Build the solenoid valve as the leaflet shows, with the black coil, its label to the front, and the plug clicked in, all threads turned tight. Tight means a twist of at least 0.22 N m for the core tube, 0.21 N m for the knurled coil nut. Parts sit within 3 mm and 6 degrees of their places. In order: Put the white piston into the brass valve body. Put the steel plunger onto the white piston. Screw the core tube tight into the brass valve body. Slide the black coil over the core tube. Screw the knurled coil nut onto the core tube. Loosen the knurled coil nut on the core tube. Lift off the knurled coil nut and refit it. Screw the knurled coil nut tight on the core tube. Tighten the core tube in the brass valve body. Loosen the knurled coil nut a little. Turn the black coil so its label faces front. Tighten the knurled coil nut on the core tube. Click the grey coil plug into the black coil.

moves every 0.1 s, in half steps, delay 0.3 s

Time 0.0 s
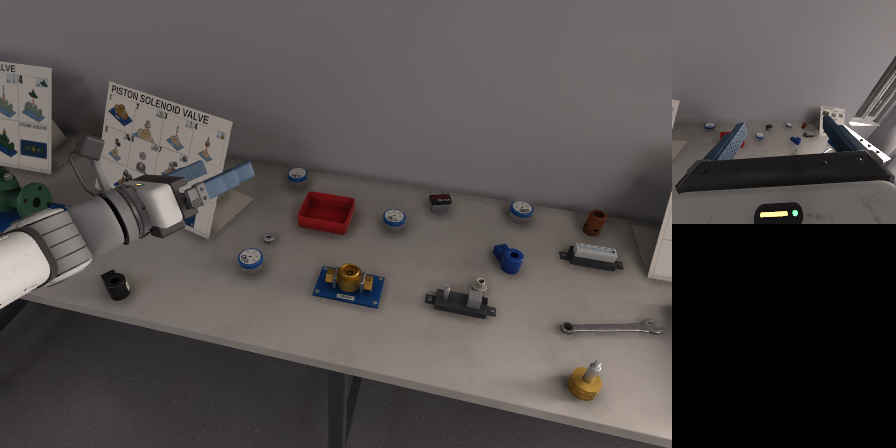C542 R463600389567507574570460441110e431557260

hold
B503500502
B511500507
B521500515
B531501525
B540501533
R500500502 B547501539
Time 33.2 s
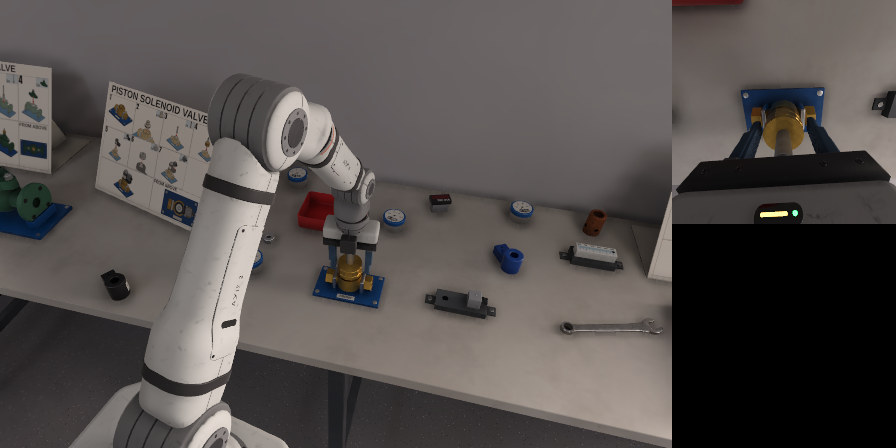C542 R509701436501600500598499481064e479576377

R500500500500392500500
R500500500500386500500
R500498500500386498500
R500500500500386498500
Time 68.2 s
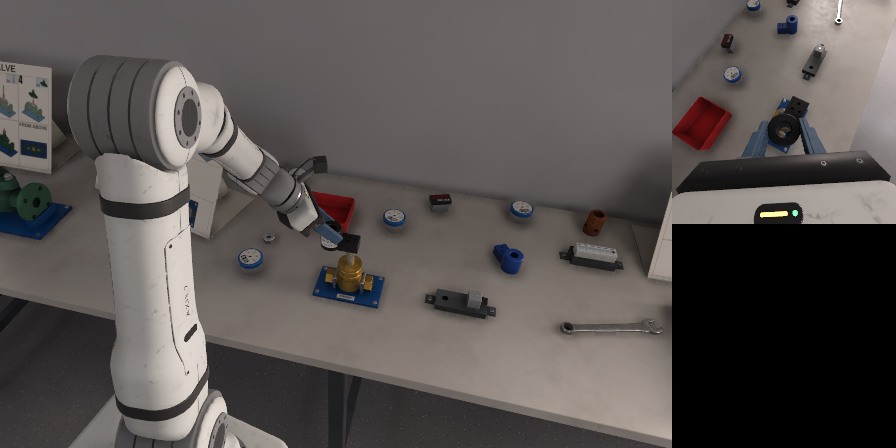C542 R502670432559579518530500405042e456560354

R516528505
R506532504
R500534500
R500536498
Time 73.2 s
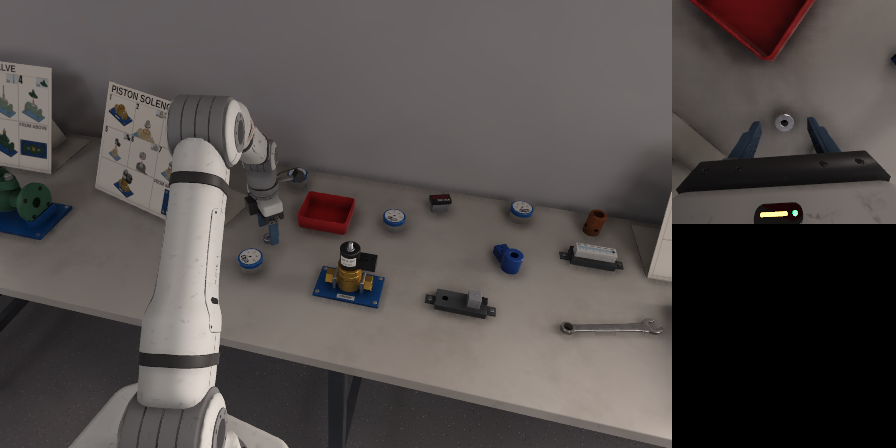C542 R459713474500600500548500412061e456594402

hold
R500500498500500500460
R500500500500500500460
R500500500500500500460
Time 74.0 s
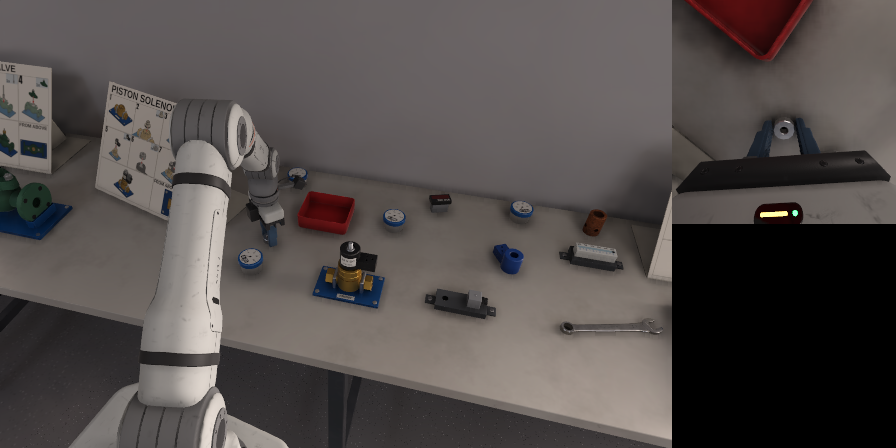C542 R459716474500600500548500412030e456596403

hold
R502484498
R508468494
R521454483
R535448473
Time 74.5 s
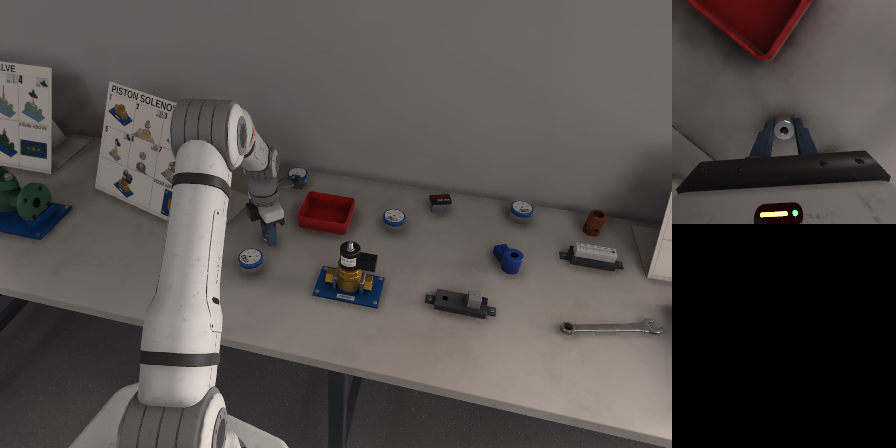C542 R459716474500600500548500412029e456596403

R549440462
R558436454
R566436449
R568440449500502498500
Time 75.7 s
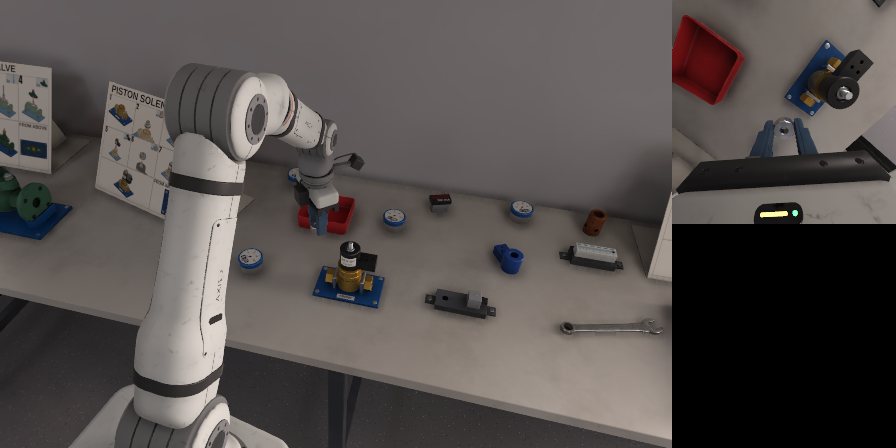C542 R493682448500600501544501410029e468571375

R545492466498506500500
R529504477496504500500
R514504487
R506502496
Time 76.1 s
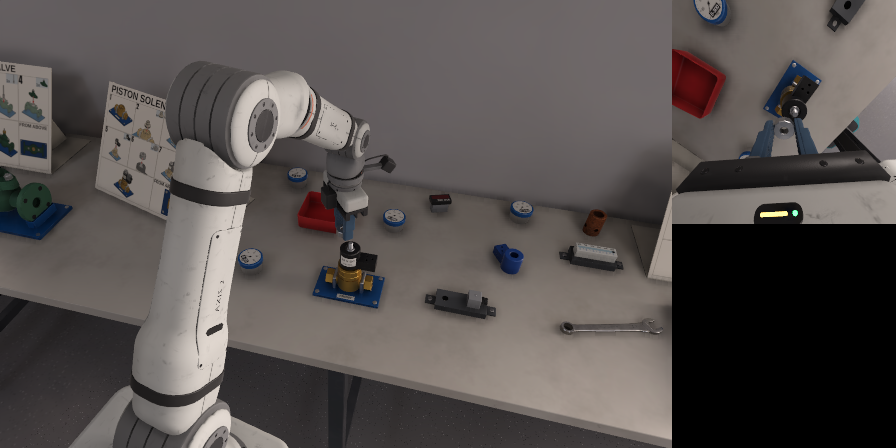C542 R507677438500600501540500408029e472567367

hold
hold
R498510500
R498522500502500500500
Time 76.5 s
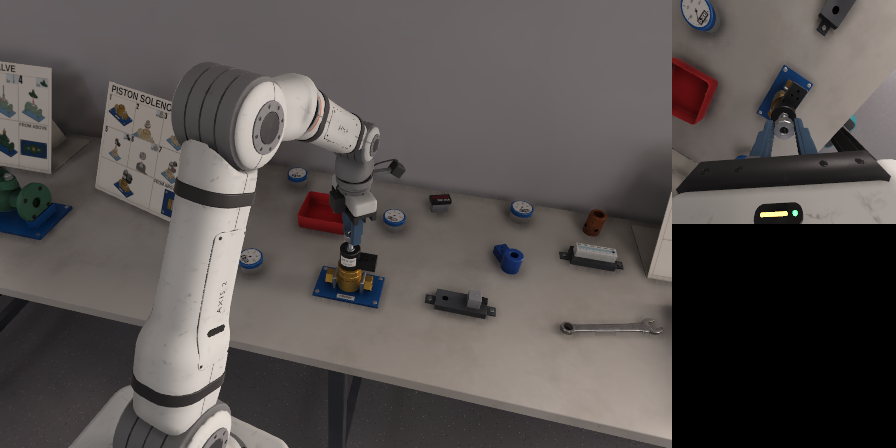C542 R510677435500600499539499408029e474567366

R498526500
R500520500
R500516500
R500514500
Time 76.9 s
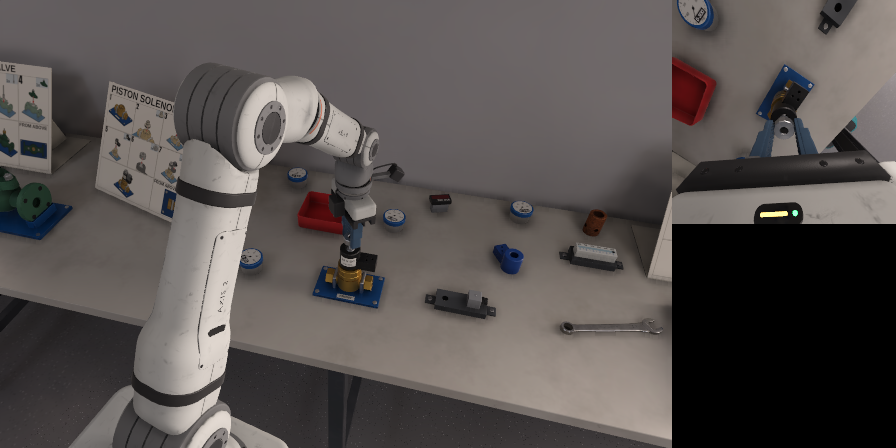C542 R510680435500600500539500408029e474568367

R500510500
hold
hold
R500506500500546500500
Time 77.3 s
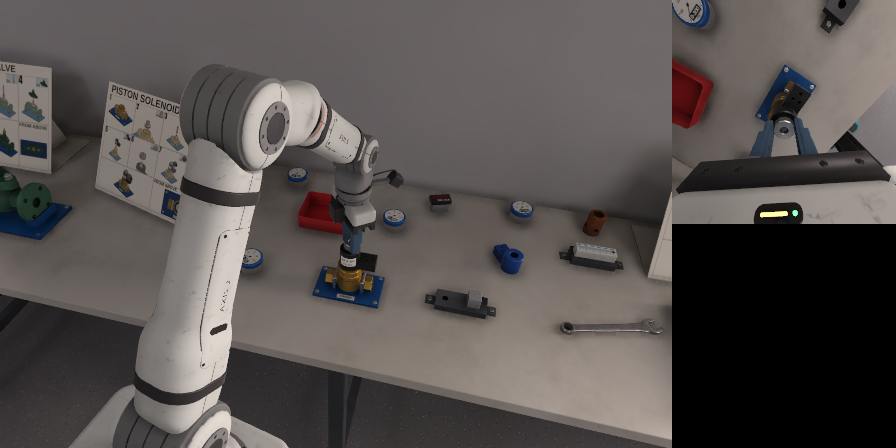C542 R510683435500600500539500408029e475569368

R500504498500590500500
R500504498500612500500
R500504498500614500500
R498504498500614500500
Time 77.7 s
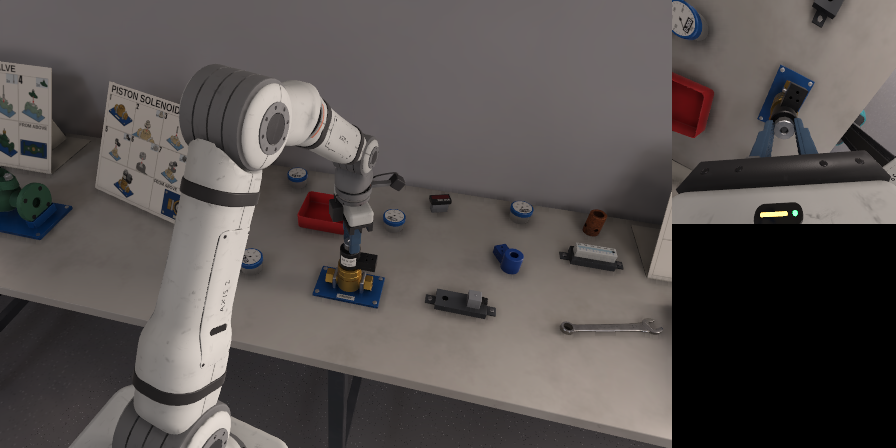C542 R510683435500600500519500402029e475569368

R498504500500614500500
R498504500500614502500
R498504500500614502500
R498504500500614500500
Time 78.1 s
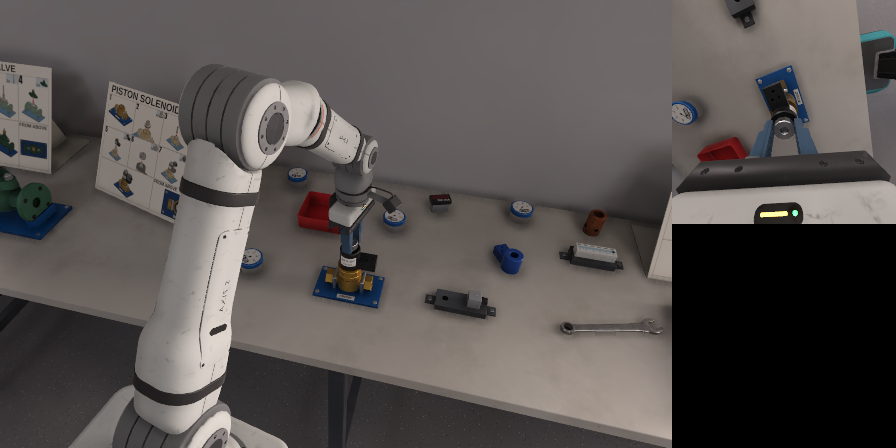C542 R510683435500600500442500419029e475569368

R498504500500614500500
R498504500500614502500
R498504502500614502500
R498504502500614500500
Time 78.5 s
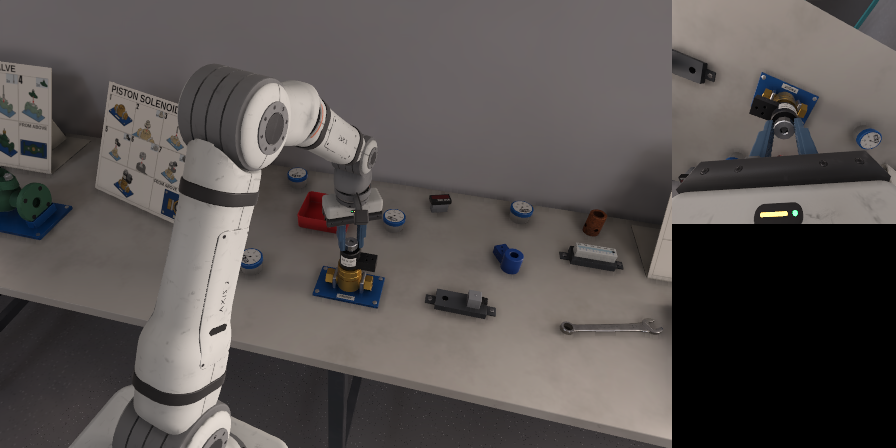C542 R509683435500600500401500486029e475569368

R498504502500614500500
R500504502500616502500
R500504502500616502500
R500504502500614500500
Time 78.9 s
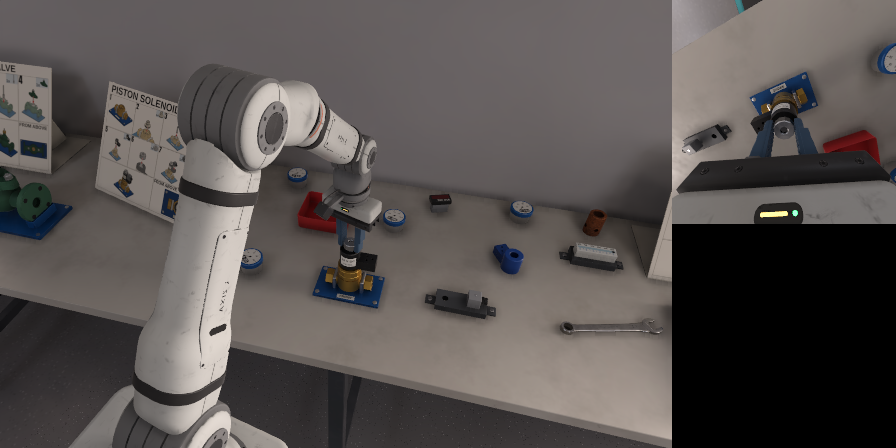C542 R509683435501600500422501563029e475569368

R500504502500614500500
R500504502500614500500
R500504502500614500500
R500504502500614500500
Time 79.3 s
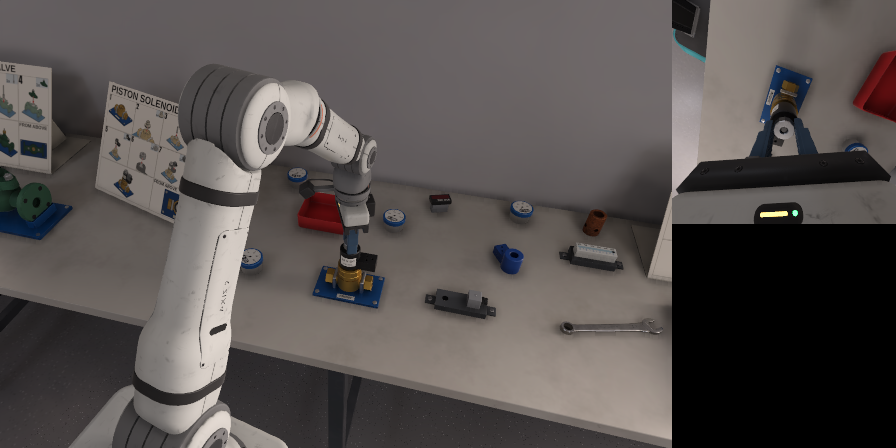C542 R509683435500600499493501600028e475569368

R502504502500614500500
R502504502500614500500
R502504500500614500500
R502504500500616500500
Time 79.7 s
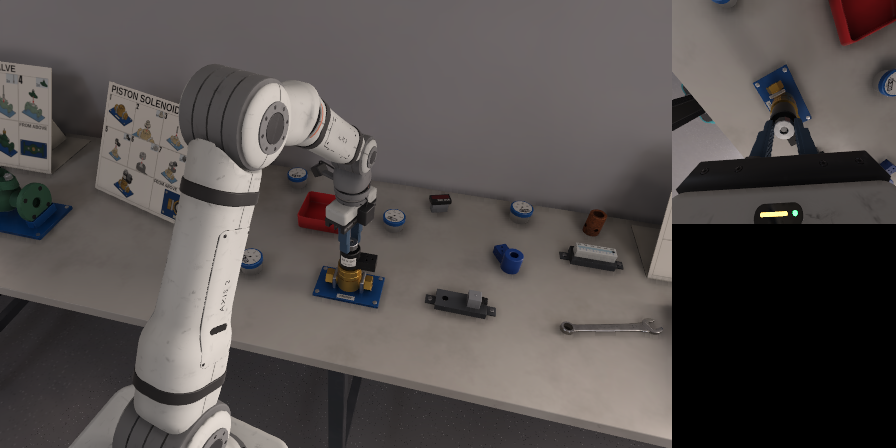C542 R509683435500600499568500574028e475569369

R502504500500608500512
R502504500500570500500
hold
R500502500
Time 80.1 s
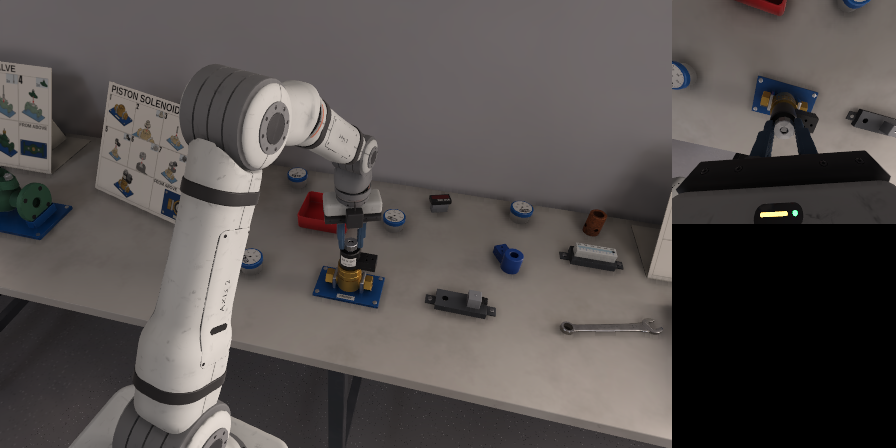C542 R509683436500600500600500501028e475569369

R498500500500492500500
R498498498500454500500
R500500498500414500500
R500500498500392500500
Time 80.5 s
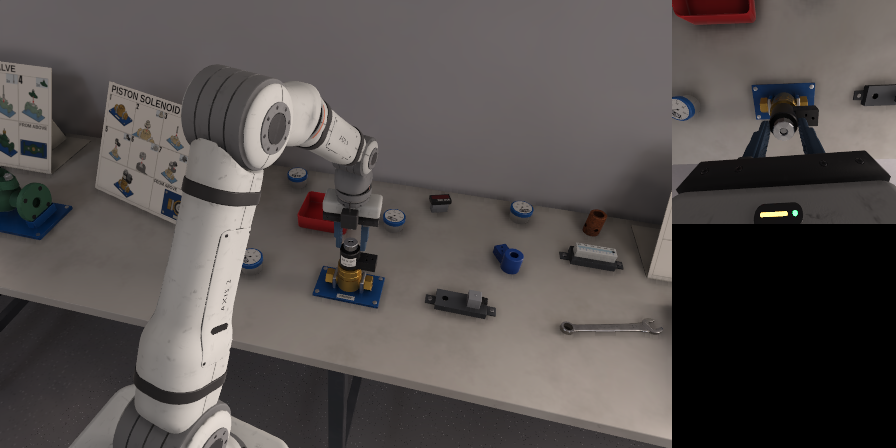C542 R509684436500600500598500481040e475569369

R500500498500386500500
R500500500500386500500
R500498500500386500500
R500500500500386500500
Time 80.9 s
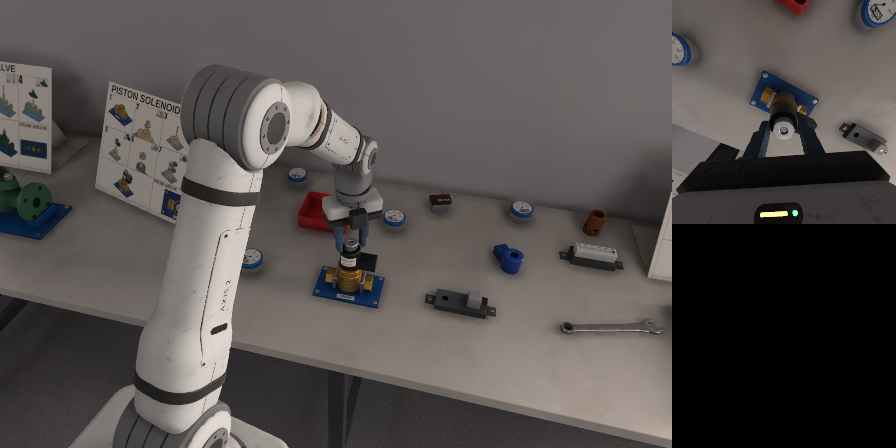C542 R509684435500600499591500541040e475569369

R500500500500386500500
R500500498500386500500
R500500500500386500500
R500500500500388500500
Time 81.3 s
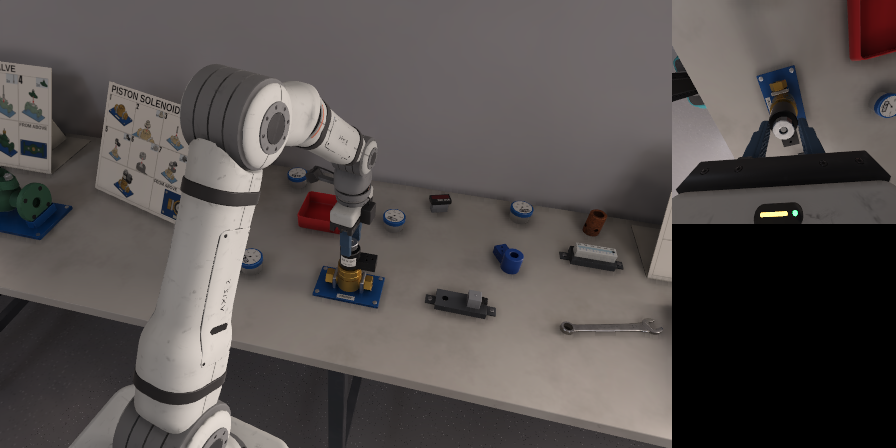C542 R509684435500600499532500595040e475569369

R500500500500388500500
R500498500500386500500
R500498500500386500500
R500500500500386500500
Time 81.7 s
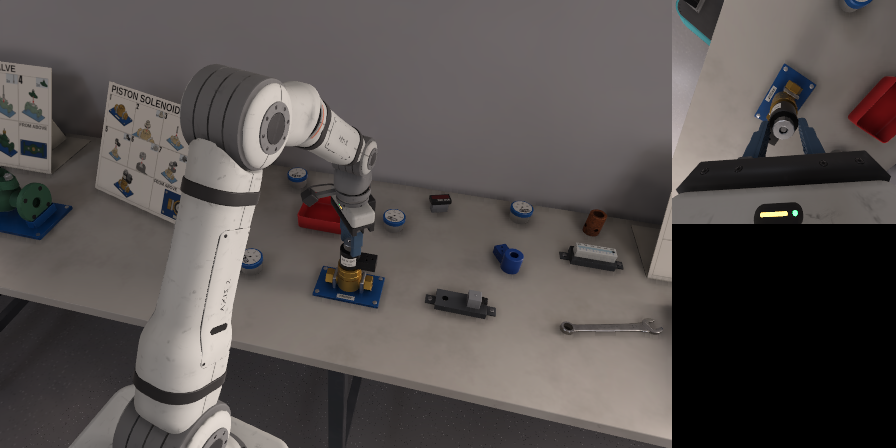C542 R509684435500600500452500588040e475569369

R500500500500386500500
R500500498500386500500
R500500498500386500500
R500500500500386500500
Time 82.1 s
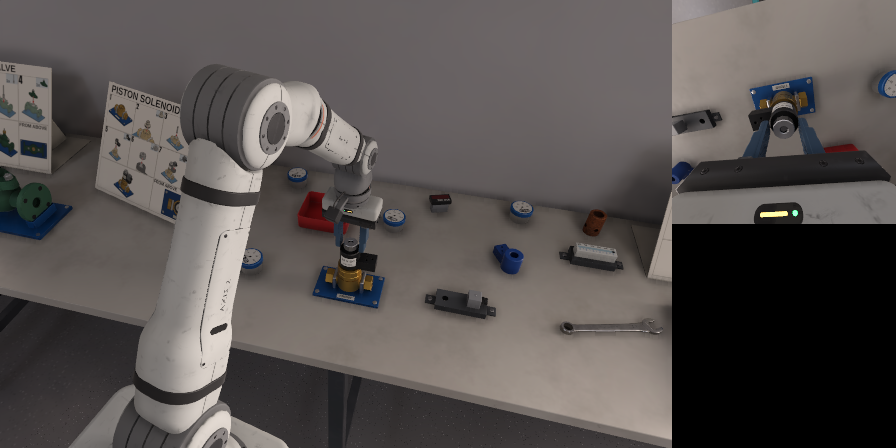C542 R509684435500600500403500525040e475569369

R500500500500386500500
R500500500500386500500
R500500500500386500500
R500498500500388500500
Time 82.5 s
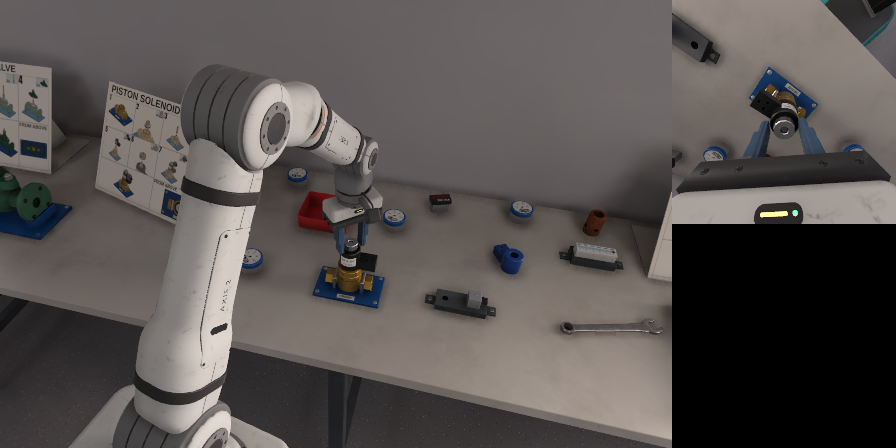C542 R509684435500600500416499446040e475569369

R500498500500388500500
R500500500502386500500
R500500500502386500500
R500500498500386500500
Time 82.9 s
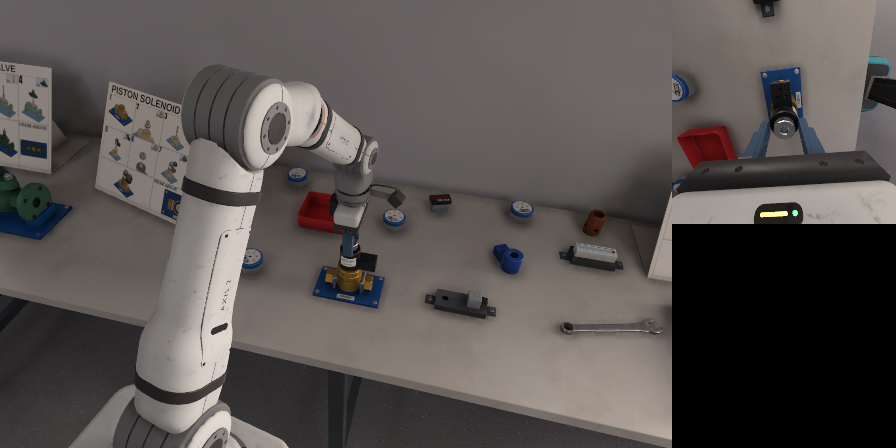C542 R509684435500600499482499402040e475569369

R500500500500394500500
R498500500500432500500
hold
R500498500500496500500
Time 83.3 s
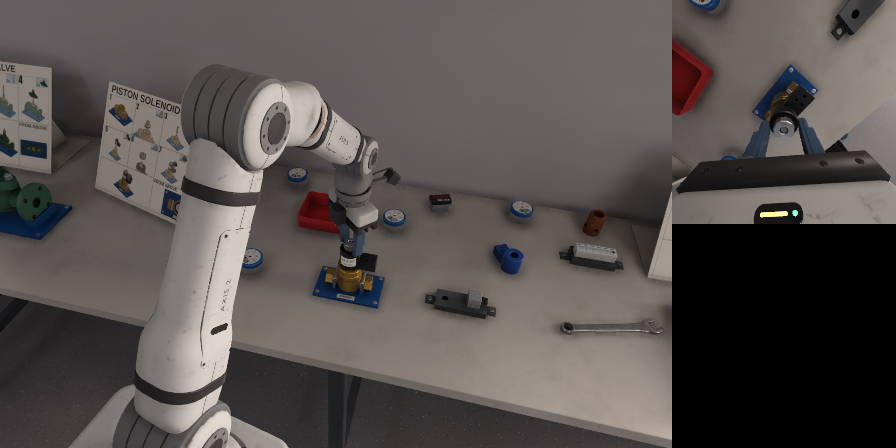C542 R509684435500600499560499420040e475569369

R500500500500500500460
hold
hold
hold
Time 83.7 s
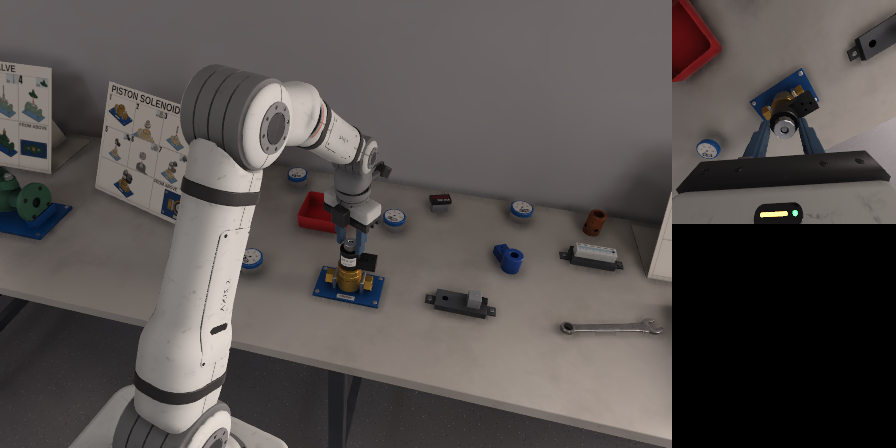C542 R509684435500600499575500434040e475569369

hold
hold
hold
hold
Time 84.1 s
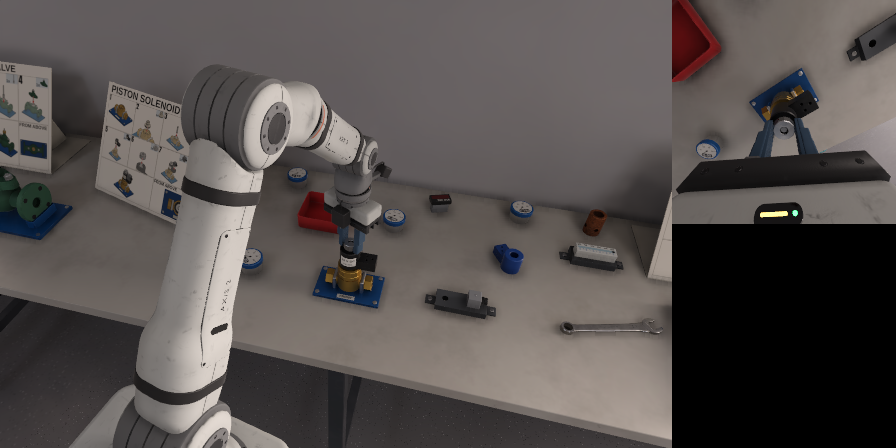C542 R509684435500600499575500434029e475569369

R500498500500546500500
R500498500500592500500
R500500500500612500500
R500500500500612500500
R500498500500614500500
R500498500500614500500
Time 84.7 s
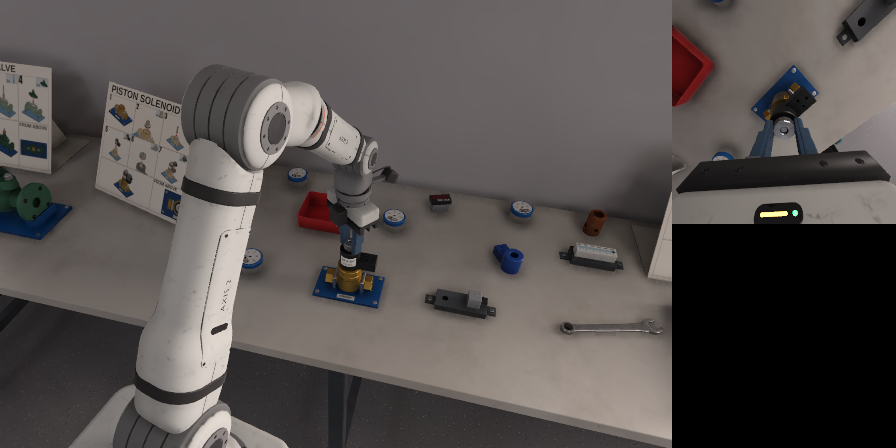C542 R509684435500600499551499414029e475569369

R500500500500614500500
R500500500500614500500
R500500500500614500500
R500500500500614500500
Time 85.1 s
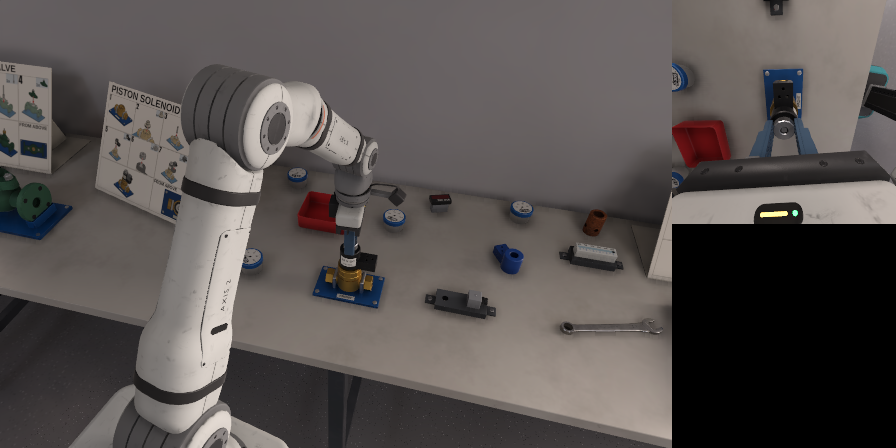C542 R509684435500600500472499404029e475569369

R500500500500614500500
R500500500500614500500
R500500500500614500500
R500500500500614500500
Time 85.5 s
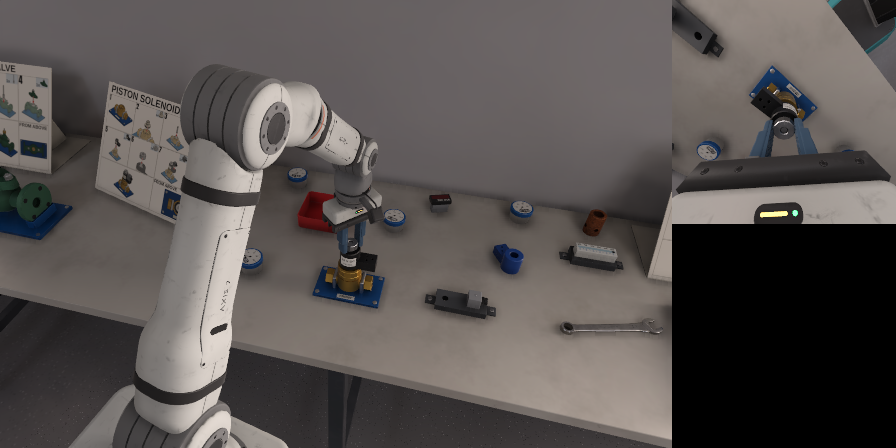C542 R509684435500600500410500456029e475569369

R500500500500614500500
R500500500500614500500
R500500500500614502500
R500500500500614502500
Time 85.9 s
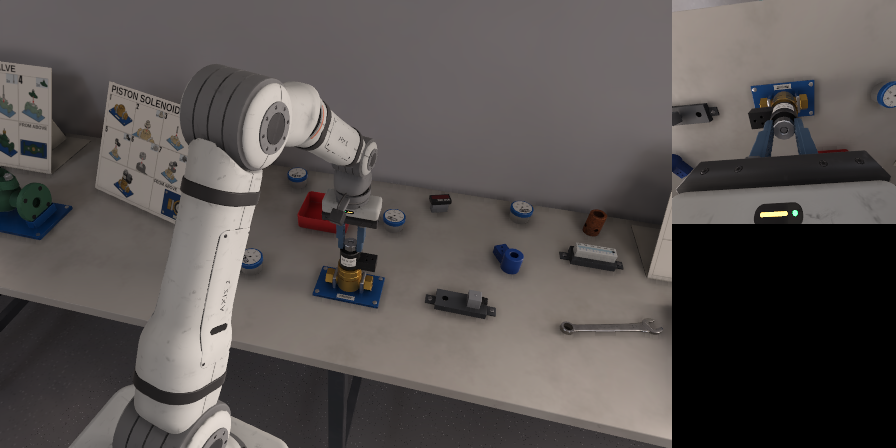C542 R509684435500600500407500535029e475569369

R500500500500614500500
R500500500500614500500
R500500500500614500500
R500500500500614500500
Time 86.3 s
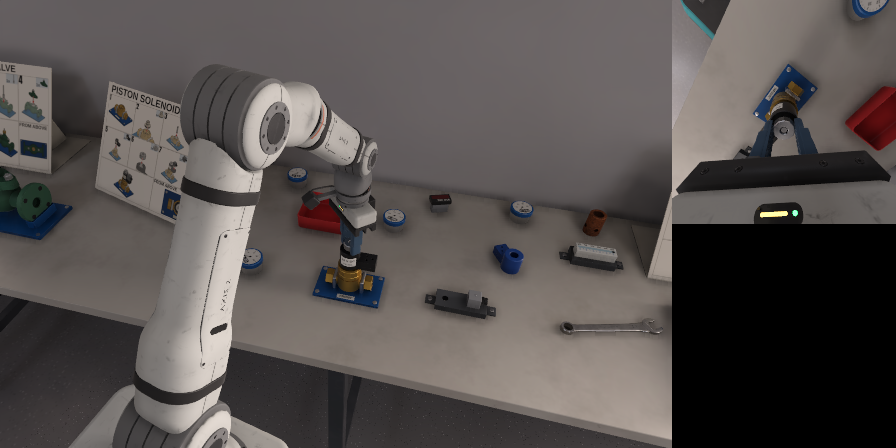C542 R509684435500600500462500593029e475569369

R500500500500612500500
R500500500500614500500
R500500500500614500500
R500500500500614500500
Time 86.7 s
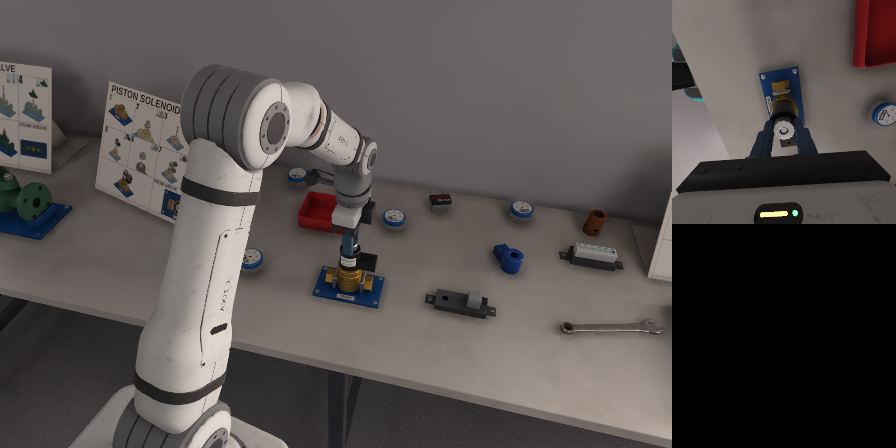C542 R509684435500600500542500591029e475569369

R500500500500614500500
R500500500500606500511
R500498500500568500500
R500498500500526500500
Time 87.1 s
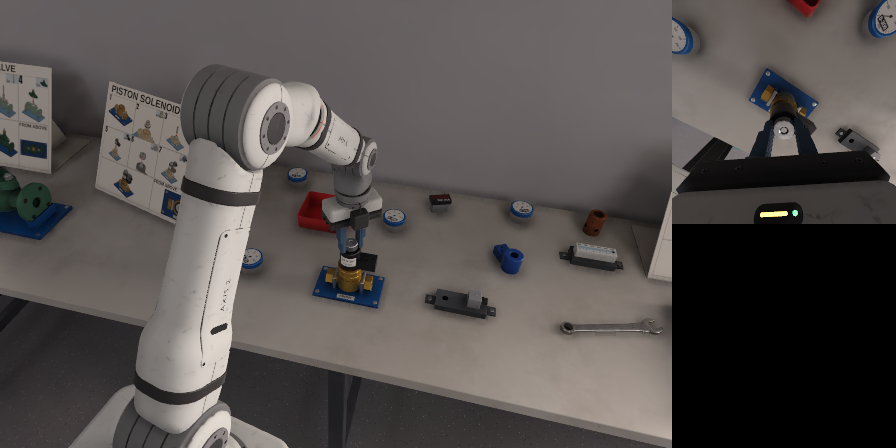C542 R509684435500600499595500531029e475569369

hold
R500500500500492500500
R500500500500454500500
R500500500500412500500
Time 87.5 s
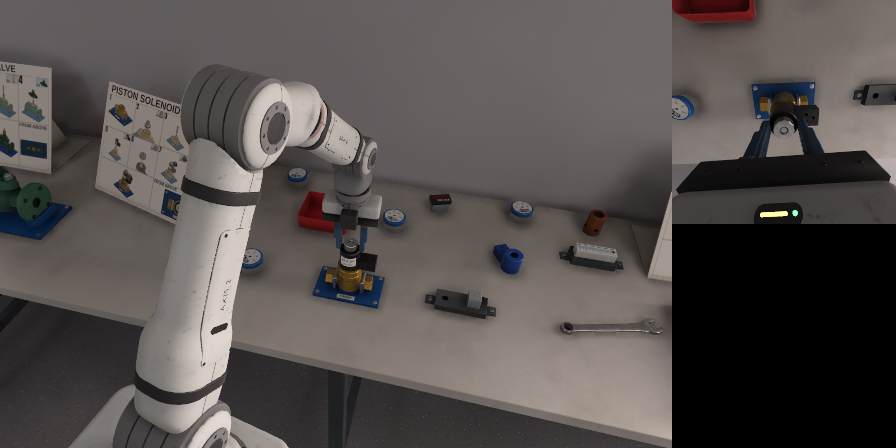C542 R509684435500600499598500480040e475569369

R500500500500390500500
R500500500500388500500
R500500500500388500500
R500500498500386500500
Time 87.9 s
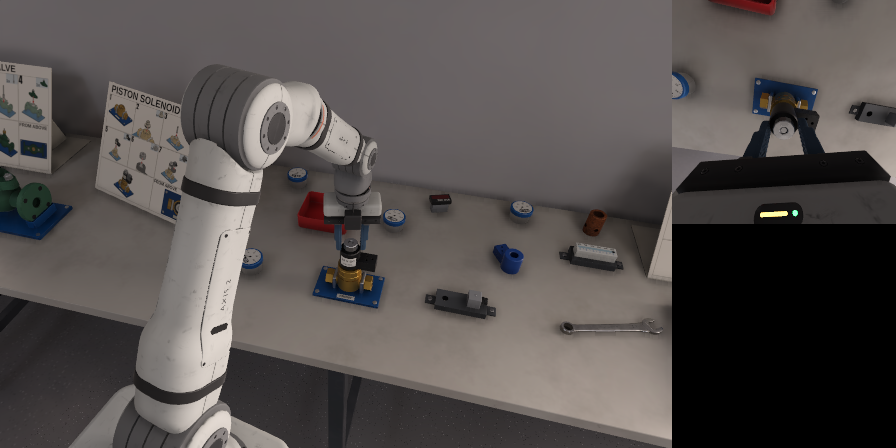C542 R509684435500600499599500512040e475569369

R500500498500386500500
R500500500500386500500
R500498500500386500500
R500498500500386500500
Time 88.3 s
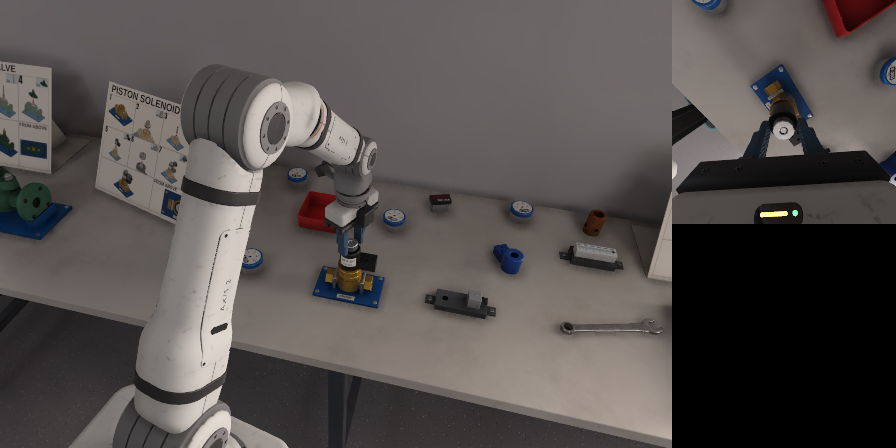C542 R509684435500600500559500581040e475569369

R500500500500386500500
R500500500500386500500
R500500500500386500500
R500500500500386500500
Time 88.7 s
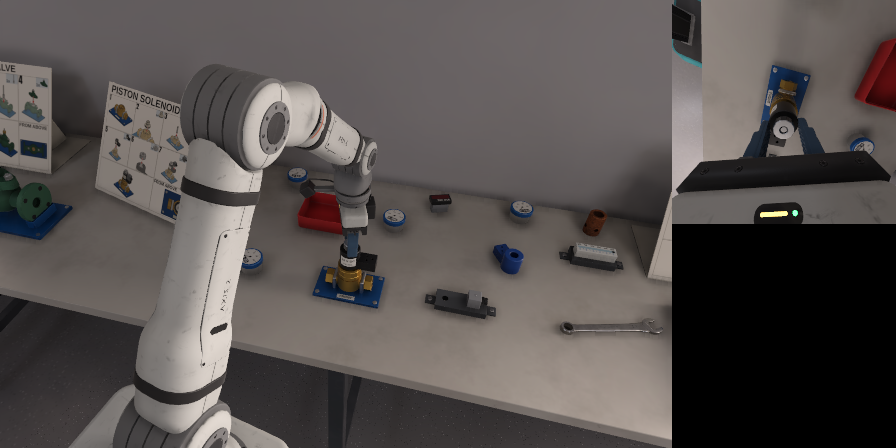C542 R509684435500600500481500598040e475569369

R500500500498386500500
R500500500498388500500
R498500500500388500500
R500498498502386500500
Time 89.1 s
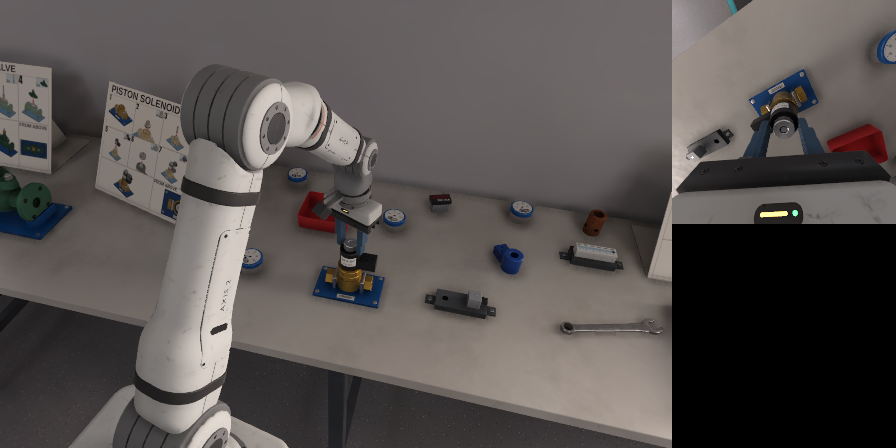C542 R509684435500600500415500553040e475569369

R500498498500386500500
R500500500500386500500
R500500502500386500500
R500500500500386500500
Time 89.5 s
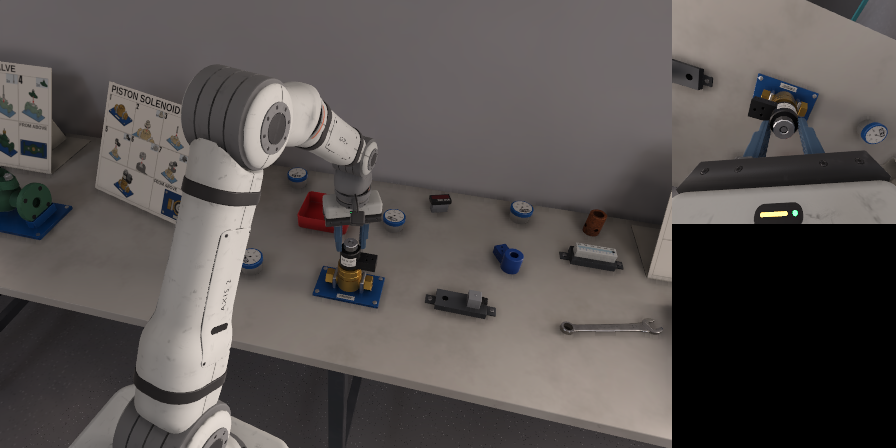C542 R509684435500600500403500474040e475569369

R500500498500386500500
R500500498500386500500
R500500500502386500500
R500498500502386500500
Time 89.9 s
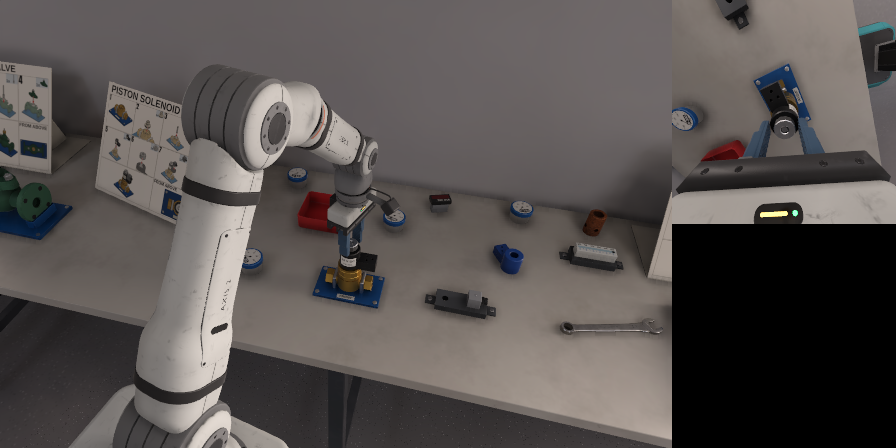C542 R509684435500600499454499411040e475569369

R500498500500388500500
R500500500500394500500
R500500500500432500500
R500500500500474500500
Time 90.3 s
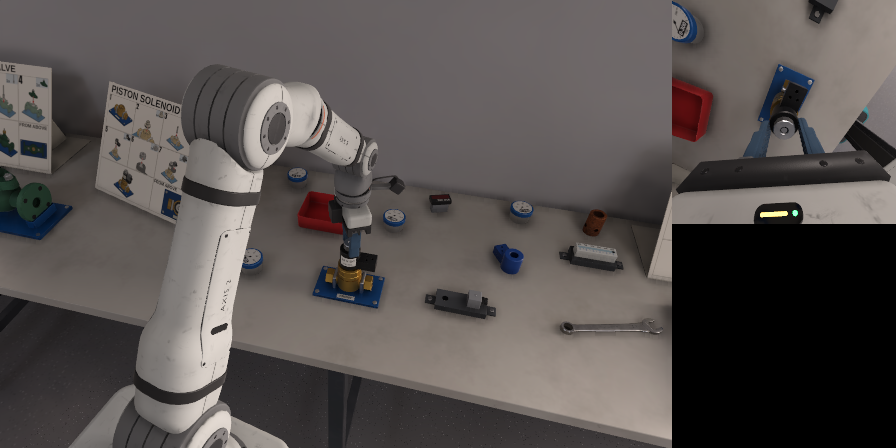C542 R509684435500600500534500406040e475569369

hold
R500500500500500500460
hold
hold
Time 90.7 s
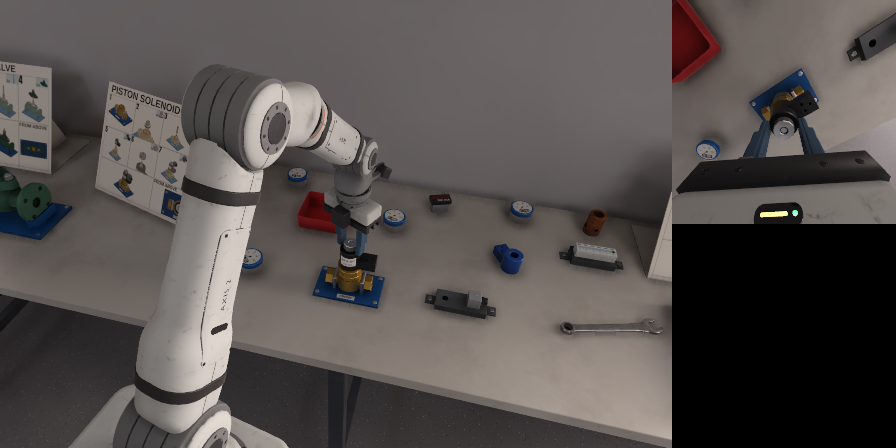C542 R509684435500600499575500434040e475569369

hold
hold
hold
hold
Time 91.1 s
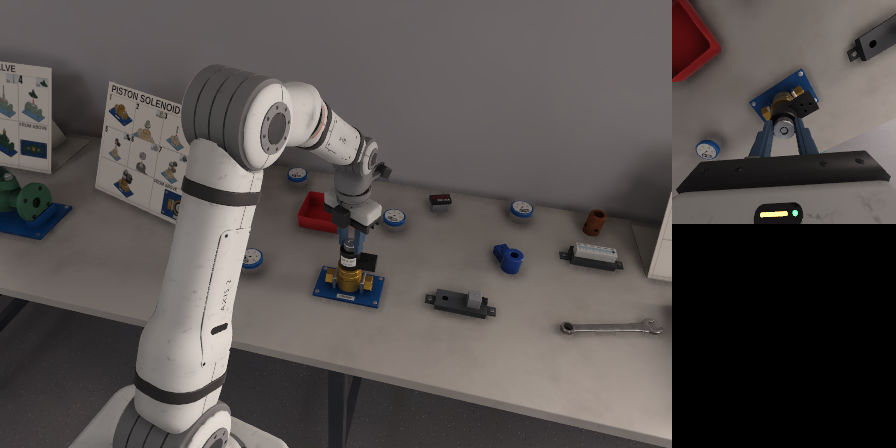C542 R509684435500600499575500434030e475569369

hold
R500500500500546500500
R500500500500592500500
R498500500500612500500
R498500500500614500500
R498500500500614500500
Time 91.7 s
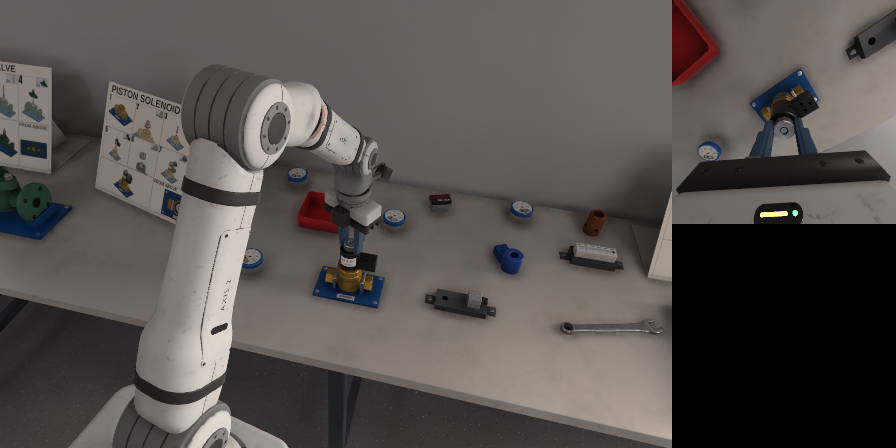C542 R509684435500600499567500426029e475569369

R498500500500614500500
R498500500500614500500
R498500500500614500500
R498500500500614500500
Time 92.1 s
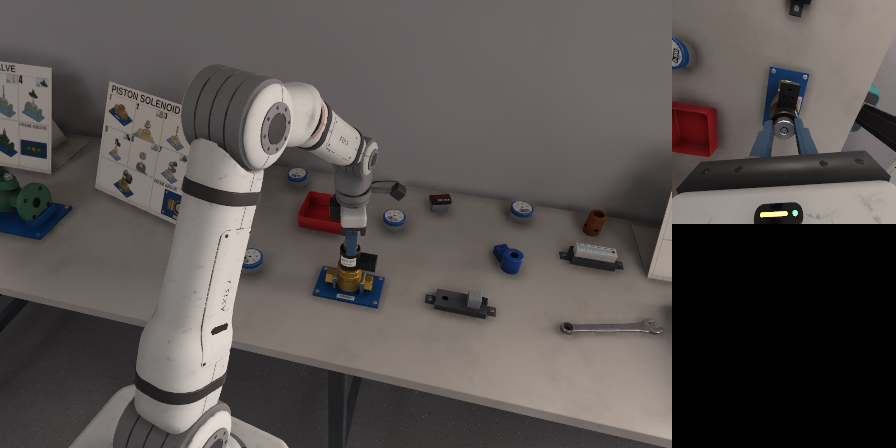C542 R509684435500600500492500400029e475569369

R498500502500614500500
R500500502500614500500
R500500502500614500500
R500500502500614500500
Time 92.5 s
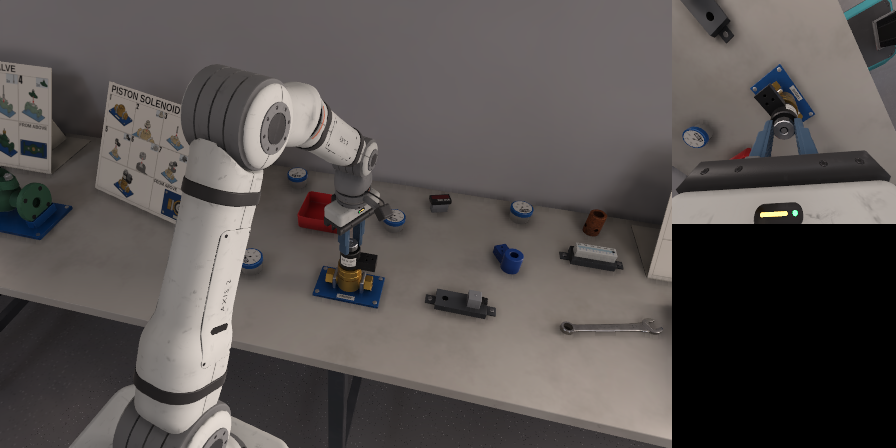C542 R509684435500600500421500438029e475569369

R500500502500612500500
R500500502500612500500
R500500502500614500500
R500500502500614500500
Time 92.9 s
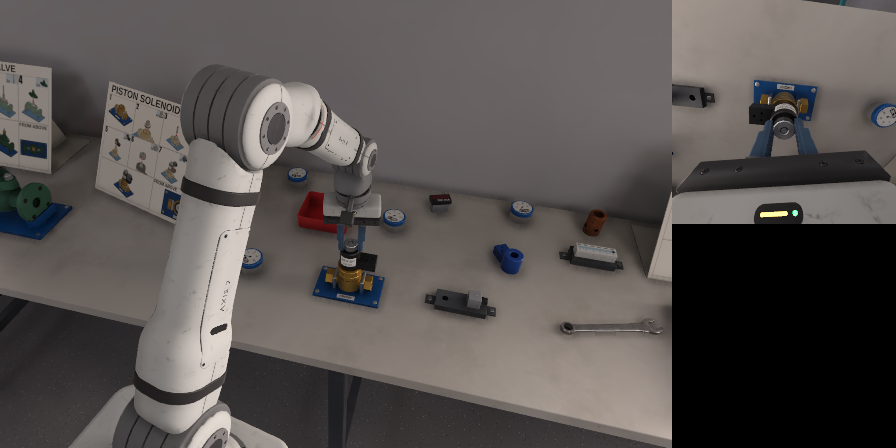C542 R509684435500600500401500516029e475569369

R500500502500614500500
R500500500500614500500
R500500500500614500500
R500500500500614500500
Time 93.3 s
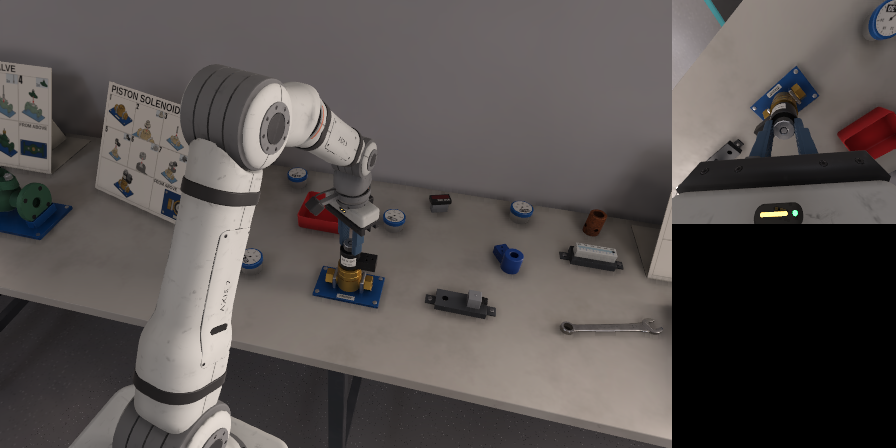C542 R509684435500600500444500583029e475569369

R502500500500614500500
R502500500500614500500
R500500500500614500500
R500500500500614500500
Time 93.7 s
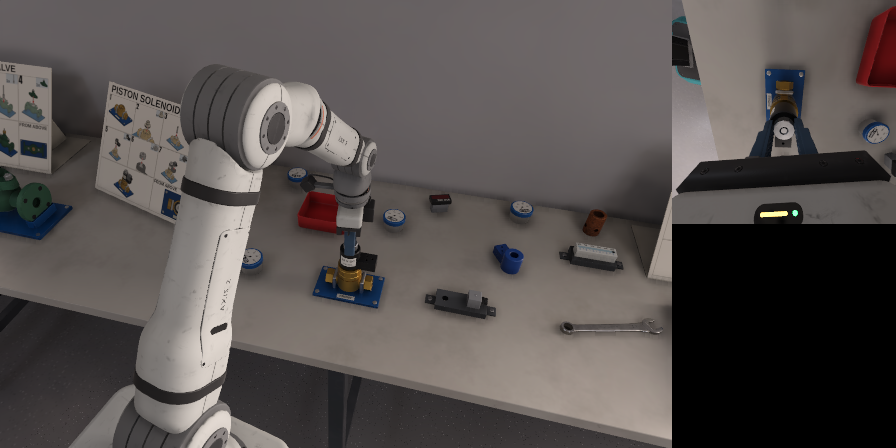C542 R509684435500600499523500597029e475569369

R500500500500614500500
R500500500500614500500
R500500500500606500511
R500500500500568500500
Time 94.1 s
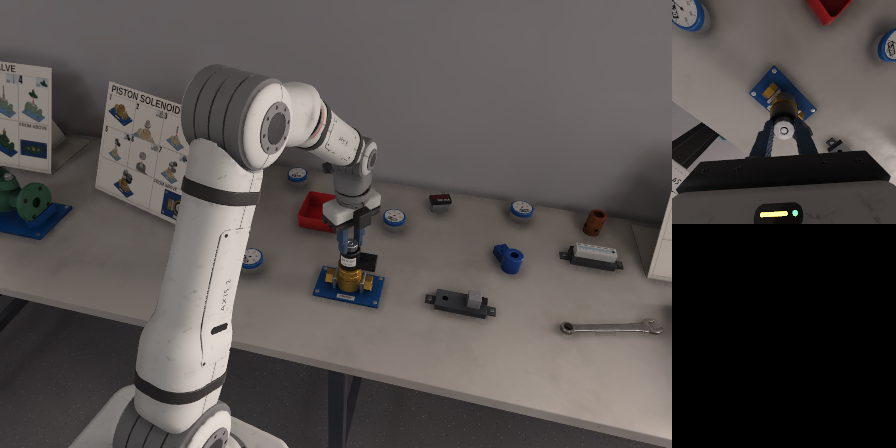C542 R509684435500600499587500550029e475569369

R500500500500526500500
hold
R500500498500500500500
hold
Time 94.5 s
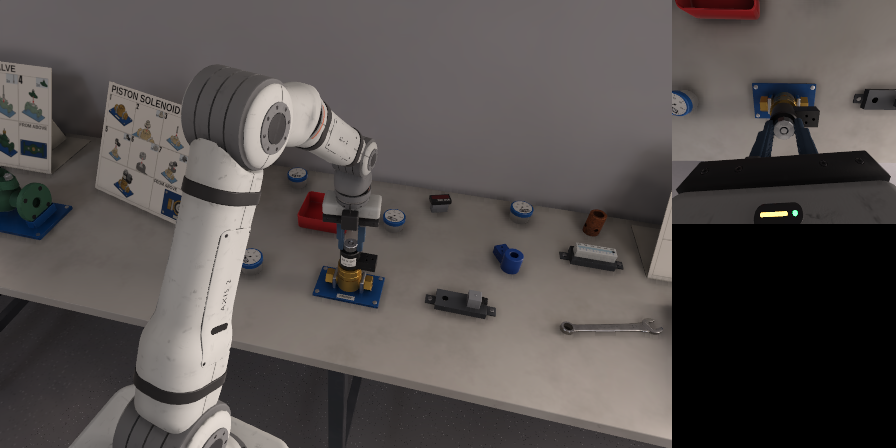C542 R509684435500600499598500482030e475569369

R500500500500492500500
R500500500500454500500
R500500500500414500500
R500500500500392500500
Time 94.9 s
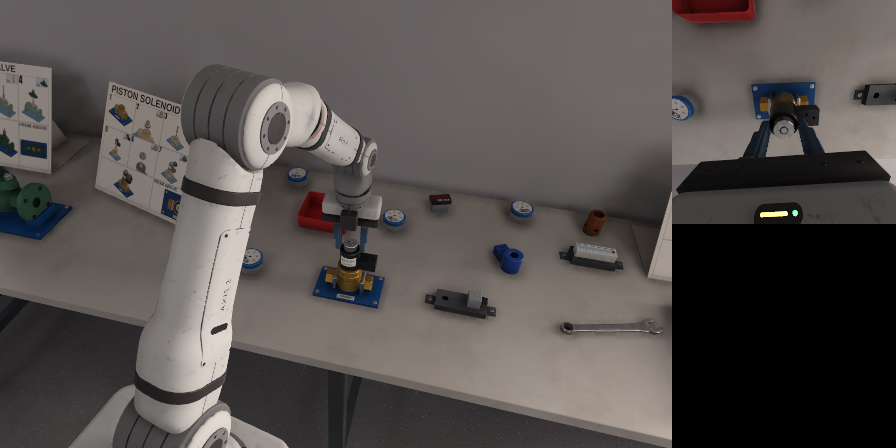C542 R509684435500600500598500481040e475569369

R500500500500386500500
R500500500500386500500
R500500498500386500500
R500500500500386500500
